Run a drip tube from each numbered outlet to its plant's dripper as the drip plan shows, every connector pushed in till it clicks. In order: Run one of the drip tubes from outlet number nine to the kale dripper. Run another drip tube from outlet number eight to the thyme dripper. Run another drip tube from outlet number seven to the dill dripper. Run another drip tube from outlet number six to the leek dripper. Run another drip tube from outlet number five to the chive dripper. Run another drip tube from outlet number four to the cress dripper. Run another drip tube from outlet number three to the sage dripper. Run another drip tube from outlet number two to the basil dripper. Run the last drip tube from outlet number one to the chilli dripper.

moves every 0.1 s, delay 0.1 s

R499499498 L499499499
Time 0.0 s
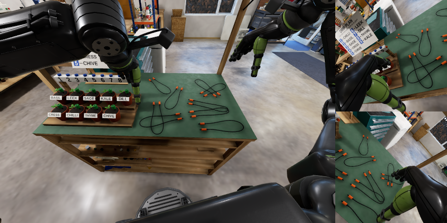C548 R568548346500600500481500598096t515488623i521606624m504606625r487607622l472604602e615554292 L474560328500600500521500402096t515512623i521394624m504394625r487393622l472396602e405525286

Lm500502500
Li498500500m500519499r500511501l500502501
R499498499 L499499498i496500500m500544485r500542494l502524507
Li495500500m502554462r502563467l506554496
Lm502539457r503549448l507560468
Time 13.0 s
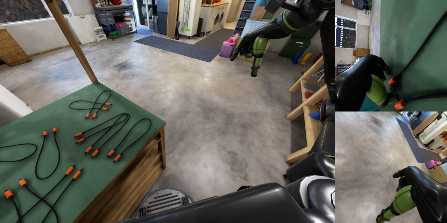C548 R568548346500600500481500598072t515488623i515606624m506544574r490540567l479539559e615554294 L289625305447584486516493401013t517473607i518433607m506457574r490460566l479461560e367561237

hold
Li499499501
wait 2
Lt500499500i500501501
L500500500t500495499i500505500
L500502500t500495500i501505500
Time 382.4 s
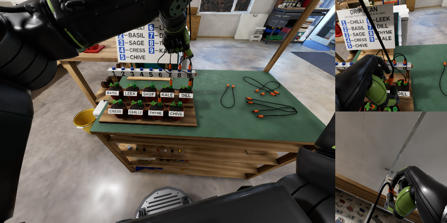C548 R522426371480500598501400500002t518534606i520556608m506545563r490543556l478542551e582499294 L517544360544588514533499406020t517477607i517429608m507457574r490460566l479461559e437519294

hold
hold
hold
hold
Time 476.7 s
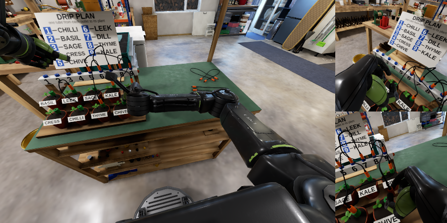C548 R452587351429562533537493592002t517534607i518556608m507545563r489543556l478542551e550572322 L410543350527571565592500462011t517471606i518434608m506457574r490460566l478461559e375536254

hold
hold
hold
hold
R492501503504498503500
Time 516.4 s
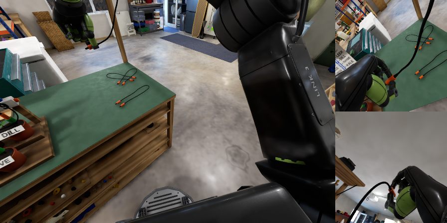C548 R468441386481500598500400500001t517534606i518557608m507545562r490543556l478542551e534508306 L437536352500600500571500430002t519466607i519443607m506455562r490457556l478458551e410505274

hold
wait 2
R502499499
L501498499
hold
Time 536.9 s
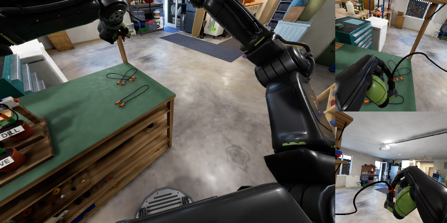C548 R506504402460548578532427561002t519534606i519557607m507545562r490543556l478542551e576538319 L455535383524568569593504464002t518466606i518442608m507455562r490458556l478459551e415515285

hold
hold
B500502501
B499507505
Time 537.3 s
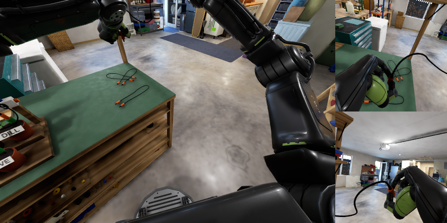C548 R506504402460548578532427561002t519534606i519557607m507545562r490543556l478542551e576538319 L455535383524568569593504464002t518466606i518442608m507455562r490458556l478459551e415515285

B497516510
B496524516
B495532521
B493539526
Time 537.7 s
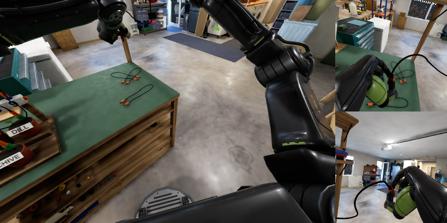C548 R505504402460548578532428561002t519534606i519557607m507545562r490543556l478542551e574538318 L454535383523568569593504464002t518466606i518442608m507455562r490458556l478459551e413515285

Rt500507497i500493496 B492546530
L500498498 B491551534
B490556537
B488559540
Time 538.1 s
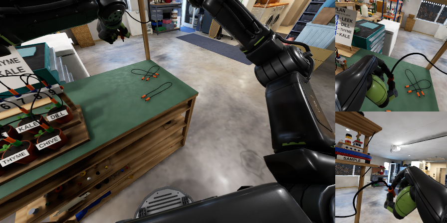C548 R506504402460548578532427561002t518534606i519557607m507545562r490543556l478542551e575538318 L455535383524568569593504464002t518466606i518442608m507455562r490458556l478459551e414515285

B488562542
B488565544
B487566544
B487565543
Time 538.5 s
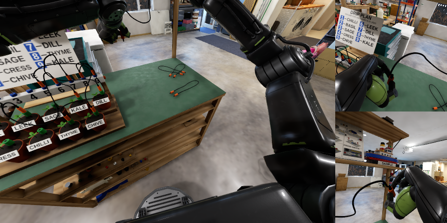C548 R506504402460548578532427561002t518534606i518557607m507545562r490543556l478542551e575538318 L455534383524568569593504464002t518466606i518442608m507455562r490458556l478459551e415515285

B488564543
B489562541
B489559539
B490554536
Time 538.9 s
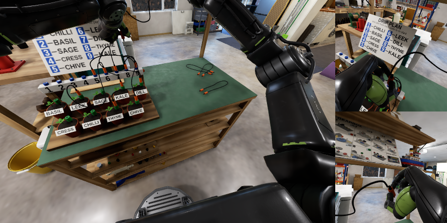C548 R506504402460548578532427561002t518534606i518557607m507545562r490543556l478542551e576538318 L455534383524568569593504464002t518466606i518442608m507455562r490458556l478459551e416515285

B491549533
B492543529
B493536524
B495529519
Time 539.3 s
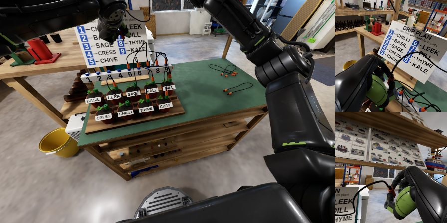C548 R506503402460548578532427561002t518534606i518557607m507545562r490543556l478542551e577538319 L455534383524568569593504464002t518466606i518442608m507455562r490458556l478459551e416515285

Lt500494497i502509495r500499499 B497521514
B498513509
hold
hold
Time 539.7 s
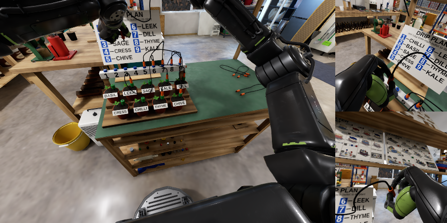C548 R506503403460548578532427561002t518534606i518557607m507545562r490543556l478542551e577538319 L455534383524568569593504464002t518466606i519443608m507455562r490457556l478459551e417515286

hold
hold
hold
hold
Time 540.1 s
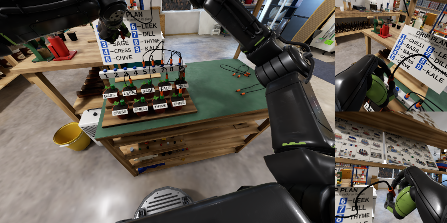C548 R506504402460548578532428561002t518534606i518557607m507545562r490543556l478542551e575538318 L455534383524568569593504464002t518466606i519443608m507455562r490457556l478459551e415515285

hold
hold
R501499499
hold
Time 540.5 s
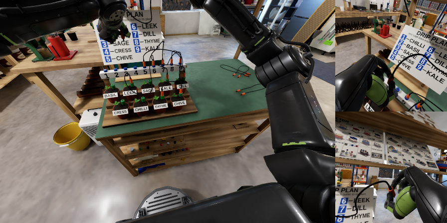C548 R506504402460548578532427561002t518534606i518557607m507545562r490543556l478542551e576538319 L455534383524568569593504464002t518466606i519443608m507455562r490457556l478459551e415515285

hold
hold
hold
hold
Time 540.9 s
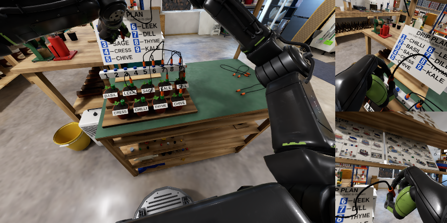C548 R506504403460548578532427561002t518534606i518557607m507545562r490543556l478542551e576538319 L455534383524568569593504464002t518466606i519443608m507455562r490457556l478459551e415515285

R498503503496499503500 L495518506
R497507508491499505500 L490538513
R495509511489498506500 L487547517e495524510
R495508510489498506500 L488545517500500499500e498522510
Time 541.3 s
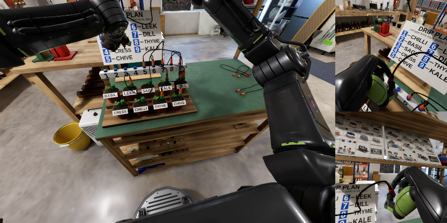C548 R505506405457553573535435567002t518534606i518557607m507545562r490543556l478542551e574538319 L452545387524568569593504464002t518466606i519443608m507455562r490457556l478459551e414520288

R496508509489499506500 L493543518e503524512
R497507508490499506500 L498540519e509525514
R497508508490498506500 L502534518e513522513
R497508508490498506500 L504525516
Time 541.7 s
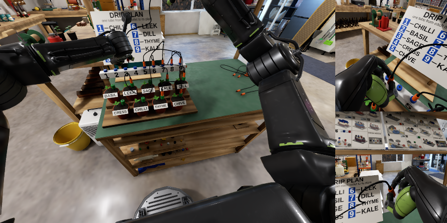C548 R504511409450559563539450578002t518534606i518557607m507545562r490543556l478542551e570537320 L450564396524568569593503464002t518466606i519443608m507455562r490457556l478459551e415530292

R498504505494499504500 L504512509
L501503501
hold
hold
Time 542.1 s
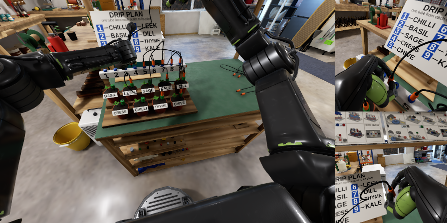C548 R503513411446561558540458582002t518534606i518557607m507545562r490543556l478542551e567536320 L451570399524568569593504464002t518466606i519443608m507455562r490457556l478459551e419534295

hold
hold
hold
hold
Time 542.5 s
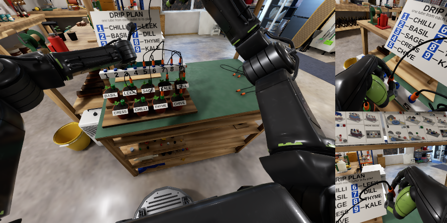C548 R503513412446561558540458582002t518534606i518557607m507545562r490543556l478542551e567536320 L451569399524568569593504464002t518466606i519443608m507455562r490457556l478459551e419534295

hold
hold
hold
L503505512
L506510524
